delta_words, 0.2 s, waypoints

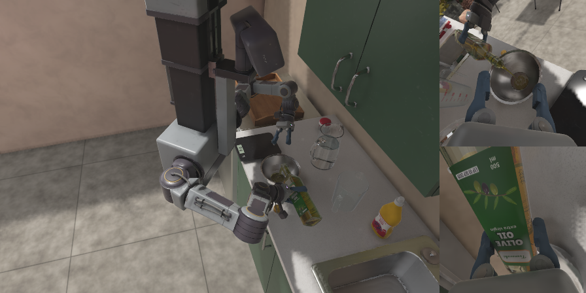R 284 967 688, 89 41 20, -40 91 -10, 65. L 249 923 947, -28 57 -77, -57 55 61, 72. Base. Camera 1101, -2 71 71, 100 3 0

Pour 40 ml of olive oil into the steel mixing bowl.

R up 1 tipaway 0 close 9 L right 0 B500500500
